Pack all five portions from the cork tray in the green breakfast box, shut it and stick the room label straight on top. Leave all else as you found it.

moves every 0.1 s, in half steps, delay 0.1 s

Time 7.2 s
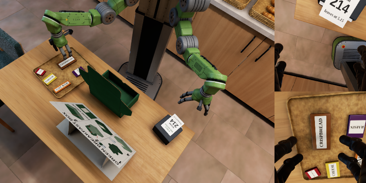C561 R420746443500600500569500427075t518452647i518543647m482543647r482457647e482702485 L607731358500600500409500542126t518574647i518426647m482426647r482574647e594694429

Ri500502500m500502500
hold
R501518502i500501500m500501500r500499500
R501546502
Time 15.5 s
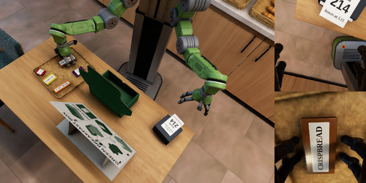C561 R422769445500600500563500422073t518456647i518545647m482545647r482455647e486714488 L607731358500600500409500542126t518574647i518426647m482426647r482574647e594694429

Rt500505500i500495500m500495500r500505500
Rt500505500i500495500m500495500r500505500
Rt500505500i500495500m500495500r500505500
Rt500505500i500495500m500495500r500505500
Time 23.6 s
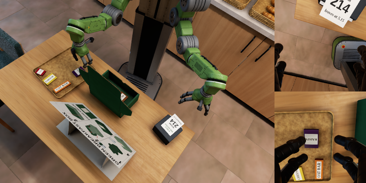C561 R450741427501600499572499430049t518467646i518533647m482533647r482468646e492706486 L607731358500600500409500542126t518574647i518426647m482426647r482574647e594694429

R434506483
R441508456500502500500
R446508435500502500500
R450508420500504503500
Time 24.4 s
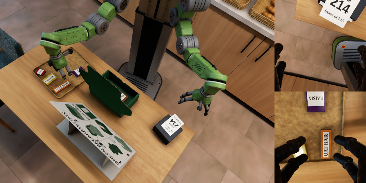C561 R425745405501600501569500428049t518467646i518533647m482533647r482468646e471703462 L607731358500600500409500542126t518574647i518426647m482426647r482574647e594694430

R493498483
hold
hold
hold
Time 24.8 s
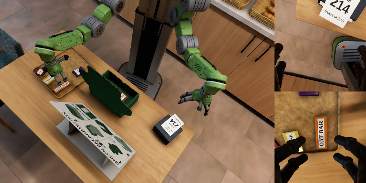C561 R421746397500600501568500427049t518467646i518533647m482533647r482468646e468702457 L607731358500600500409500542126t518574647i518426647m482426647r482574647e594694430

hold
R500532500t500499500i500501500m500501500r500499500
R500562500
R501572502
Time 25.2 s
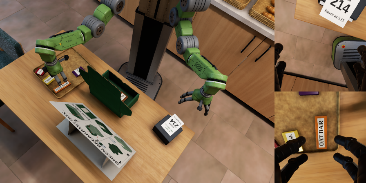C561 R421749398500600500568500427049t518467646i518533647m482533647r482468646e468703457 L607731358500600500409500542126t518574647i518426647m482426647r482574647e594694430

R501568502
R501558502
R501544502
R501532502
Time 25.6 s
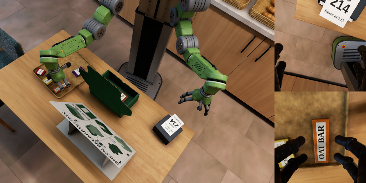C561 R422764397500600501568500427051t518466646i518534647m482534647r482467646e469708458 L607731358500600500409500542126t518574647i518426647m482426647r482574647e594694430

R501524502t500502500i500497500m500497500r500502500
R503514500t500505500i500495500m500495500r500504500
R504504499i500495500m500495500
R503500500500498500500t500505500i500495500m500495500r500504500
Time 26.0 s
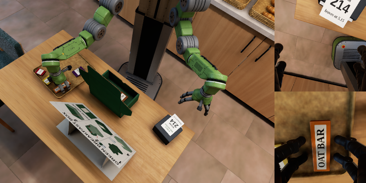C561 R422769397500600500568500427047t518468646i518532647m482532647r482468646e469709458 L607731358500600500409500542126t518574647i518426647m482426647r482574647e594694430

Rt500505500i500495500m500495500r500504500
Rr500504500
Ri500495499m500495499r500504500
Rt500506498i500490497m500490497r500509498
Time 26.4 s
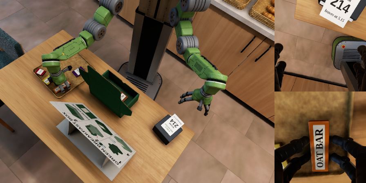C561 R422769397500600500569500427036t518474646i518527647m482526647r482473646e469709458 L607731358500600500409500542126t518574647i518426647m482426647r482574647e594694430

Rt500509498i500486496m500485496r500513497
Rt500509498i500487497r500512497
Rt500508498i500489497m500489497
hold
hold
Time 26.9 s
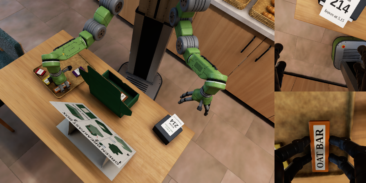C561 R422769397500600500569500427029t518477646i518522646m482522646r482476646e469709458 L607731358500600500409500542126t518574647i518426647m482426647r482574647e594694430

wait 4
R501454502
R501412502
R501398502
R505404506
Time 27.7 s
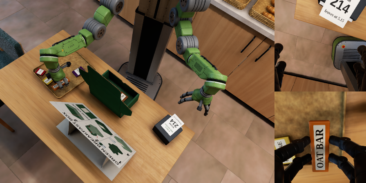C561 R422760397500600500569500427029t518477646i518522646m482522646r482476646e469707458 L607731358500600500409500542126t518574647i518426647m482426647r482574647e594694430

R514418517
R528436532
R546462553502498499500
R561484572502496499500
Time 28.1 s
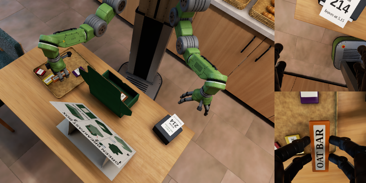C561 R425743400499600499569500427029t518477646i518522646m482522646r482477646e471703460 L607731358500600500409500542126t518574647i518426647m482426647r482574647e594694430

R570494580502496499500
R573498581502496499500
R573500573502496499500
R573500561
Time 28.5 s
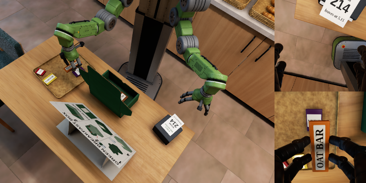C561 R440741417499600499571500429029t518477646i518522646m482522646r482477646e483706475 L607731358500600500409500542126t518574647i518426647m482426647r482574647e594694430

R573500536503496498500
R571502510
R572502483502496499500
R574500459500496497500
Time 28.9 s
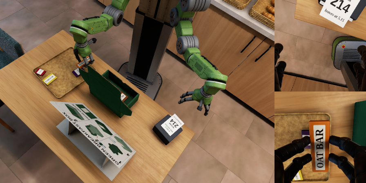C561 R457741424499600500572501431029t518477646i518522646m482522646r482477646e493707486 L607731358500600500409500542126t518574647i518426647m482426647r482574647e594694429

R574500439500496497500
R573498427499496498500
R573498423499496498500
R573500423499496498500
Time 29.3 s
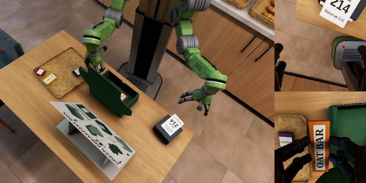C561 R473741410499600500575501433029t518477646i518522646m482522646r482477646e494706480 L607731358500600500409500542126t518574647i518426647m482426647r482574647e594694429

R571502424499496498500
R566508430499496498500
R550528449
R531548471
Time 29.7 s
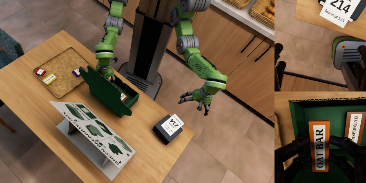C561 R488743394499600501576501436029t518477646i518522646m482522646r482477646e496707466 L608731358500600500409500542126t518574647i518426647m482426647r482574647e594694430

R513568488
R502580499
R497580502
R497572502
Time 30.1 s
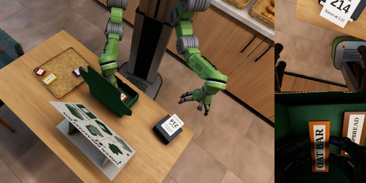C561 R491756391500600501577501436029t518477646i518522646m482522646r482477646e497715464 L608731358500600500409500542126t518574647i518426647m482426647r482574647e594694430

R500554503
R498536504
R498518504
hold
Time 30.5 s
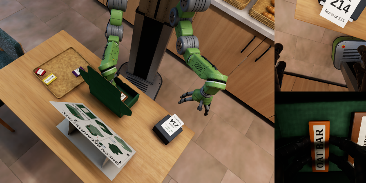C561 R491769391500600501576501436029t518477646i518522646m482522646r482477646e497720466 L608731358500600500409500542126t518574647i518426647m482426647r482574647e594694430

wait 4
R498498501
Re499468506
hold
hold
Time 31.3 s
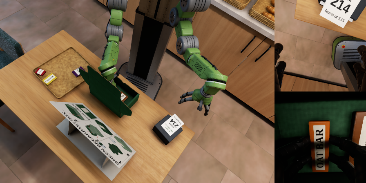C561 R491770391500600500576500436029t518477646i518522646m482522646r482476646e497720467 L608731358500600500409500542126t518574647i518426647m482426647r482574647e594694430

Rt500504499i500494499m500495499r500506499
Rt500499500i500499500m500499500r500501500
Ri500501500m500501500r500499500
Rt500498500i500502500m500502500r500498500
Rt500498500i500502500m500502500r500498500
Rt500497500i500503500m500503500r500497500
Rt500497500i500504500m500504500r500497500
Rt500497500i500504500m500504500r500497500
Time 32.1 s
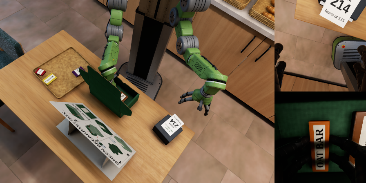C561 R491770391500600500576500436035t518473646i518525646m482525646r482473646e497720467 L608731358500600500409500542126t518574647i518426647m482426647r482574647e594694430

Ri500503500m500503500
Ri500502500m500502500
R500478503r500499500
R500438503
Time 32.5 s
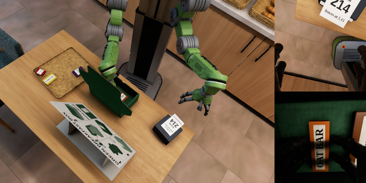C561 R491770391500600500576500436042t518470646i518529646m482529646r482471646e497720467 L608731358500600500409500542126t518574647i518426647m482426647r482574647e594694430

R498408501
R498400501
R493410507t500494500i500506500m500506500r500494500
R481426518t500489500i500511500m500511500r500489500
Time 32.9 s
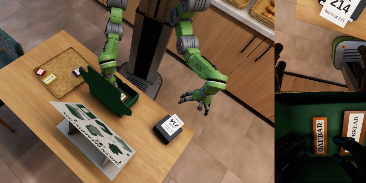C561 R491753391500600500576500436043t518470646i518529646m482529646r482470646e497715464 L608731358500600500409500542126t518574647i518426647m482426647r482574647e594694430

R462448537
R439474556500498500500i500507500m500507500
R426490568
R422496573
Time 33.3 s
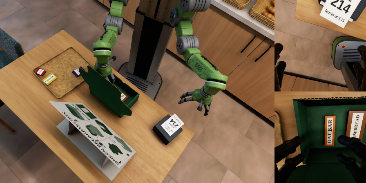C561 R485741396500600499577500436062t518460647i518539646m482539646r482461646e495707469 L608731358500600500409500542126t518574647i518426647m482426647r482574647e594694430

R421500574
R419502573503500500500
R419500568
R417502560
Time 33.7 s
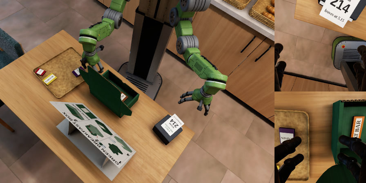C561 R466741414500600499577499436065t518459646i518541646m482540646r482460646e493706481 L607731358500600500409500542126t518574647i518426647m482426647r482574647e594694430

R416504544
R411504527501498502500
R409506507
R406508489
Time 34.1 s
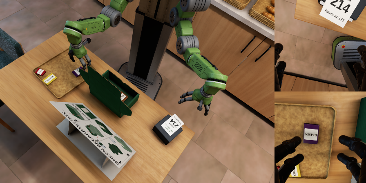C561 R447741423501600499578499437065t518459646i518541646m482540646r482460646e489705482 L608731358500600500409500541126t518574647i518426647m482426647r482574647e594694429

R404508476
R401506465
R400506461
R402508460
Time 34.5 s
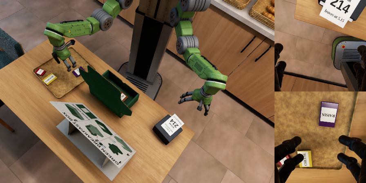C561 R429743420501600500578499437065t518459646i518541646m482540646r482460646e476704472 L607731358500600500409500542126t518574647i518426647m482426647r482574647e594694430

R402508460
R402506460498498504500
R425502470
R465500486
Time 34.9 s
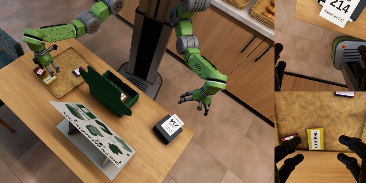C561 R405746409501600501578500438065t518459646i518541646m482540646r482460646e459699460 L607731358500600500409500542126t518574647i518426647m482426647r482574647e594694430

R493498497
hold
R504496502498500501500
Re501458502
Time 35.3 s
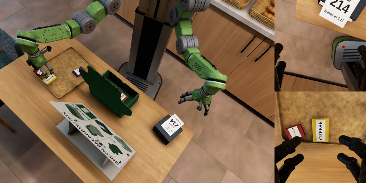C561 R400746407500600500578500438065t518459646i518541646m482540646r482460646e456697458 L607731358500600500409500542126t518574647i518426647m482426647r482574647e594694430

R500500500
R500518500
R501546502
R501566502
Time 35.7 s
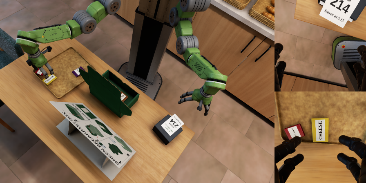C561 R400747407500600500578500438065t518459646i518541646m482540646r482460646e456698458 L607731358500600500409500542126t518574647i518426647m482426647r482574647e594694430

R501570502
R503564500
R503550500
R501536502
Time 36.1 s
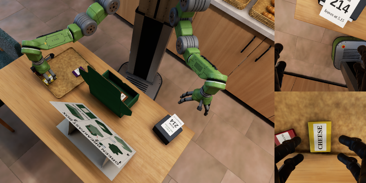C561 R400762407500600500578500438065t518459646i518541646m482540646r482460646e457702459 L607731358500600500409500542126t518574647i518426647m482426647r482574647e594694430

R501528502
R501520502
hold
hold
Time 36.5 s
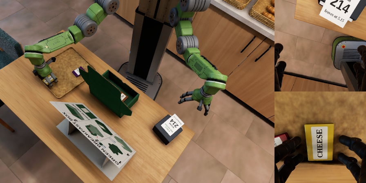C561 R400769407500600500578500438065t518459646i518541646m482540646r482460646e457703459 L607731358500600500409500542126t518574647i518426647m482426647r482574647e594694430

hold
Rt500505500i500495500m500495500r500505500
hold
Rt500505500i500495500r500505500
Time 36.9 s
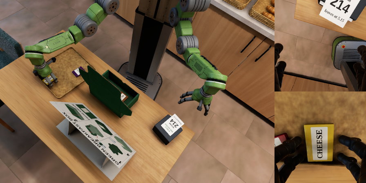C561 R400769407500600500578500438061t518462647i518539646m482539646r482461646e457704459 L607731358500600500409500542126t518574647i518426647m482426647r482574647e594694430

Rt500505500i500495500m500495500r500505500
Rt500505500i500495500m500495500r500505500
Rt500505500i500495500r500505500
Rt500505500i500495500m500495500r500505500
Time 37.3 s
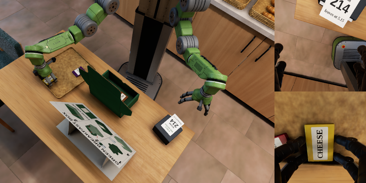C561 R400769407500600500578500438049t518468647i518533646m482533646r482467646e457704459 L607731358500600500409500542126t518574647i518426647m482426647r482574647e594694430

Rt500501500i500500501m500495500r500505500
Rt500502500i500496500m500497500r500503500
Rt500506498i500491498m500492498r500508498
Rt500510498i500485497m500487497r500513497
Rm500486497r500514497
Rt500509498i500486497r500513497
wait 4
R502498503
hold
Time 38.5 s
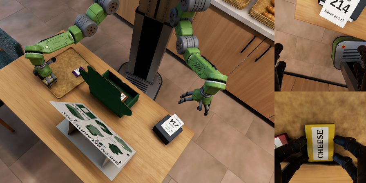C561 R400769407500600500578500438045t518470647i518531647m482531646r482470646e457704459 L607731358500600500409500542126t518574647i518426647m482426647r482574647e594694430

hold
hold
R503456500
R503414500
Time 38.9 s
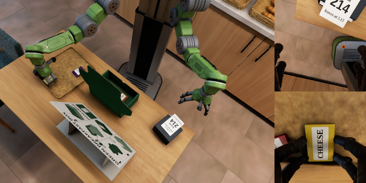C561 R400768407500600500578500438045t518470647i518531647m482531646r482470646e458704459 L607731358500600500409500542126t518574647i518426647m482426647r482574647e594694430

R501400502
R505404504
R521418509
R540438518
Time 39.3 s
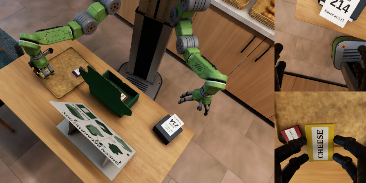C561 R401747407499600499578500438045t518470647i518531647m482531646r482470646e458700459 L607731358500600500409500542126t518574647i518426647m482426647r482574647e594694430

R563462529
R584482538
R596494542
R600500544
